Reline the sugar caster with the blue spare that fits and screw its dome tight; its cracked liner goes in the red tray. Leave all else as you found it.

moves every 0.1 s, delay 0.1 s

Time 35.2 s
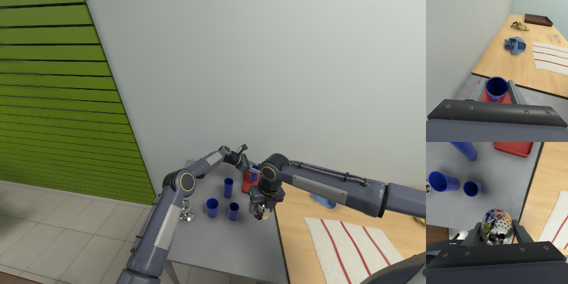C534 R547635328499600500599501510066e598556272 L564648399586550504505501400049e471601332

L499505499
hold
L499499499
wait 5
L498498499
hold
L498499499
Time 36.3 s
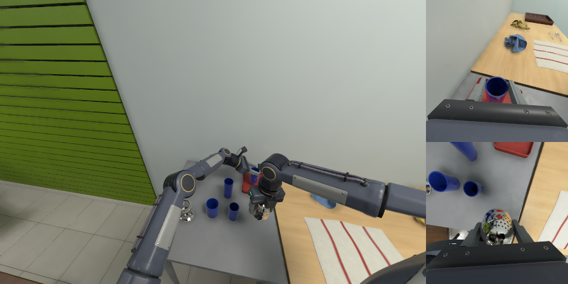C534 R547635328499600500599501510066e598556272 L564651399586550505505501400049e471603333

hold
hold
L499502498
L499507498
L499513499
L499516499
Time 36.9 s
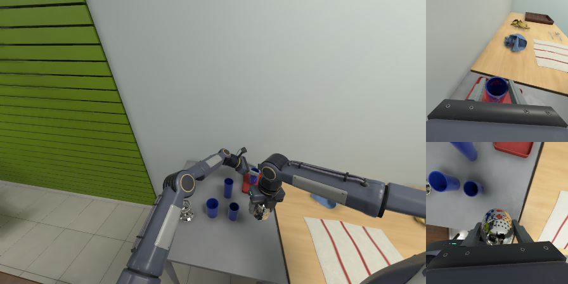C534 R547635328499600500599501510066e598556272 L564653399586550505505501400049e471603333

L499515499
L499510499500500500517
L499504499
hold
hold
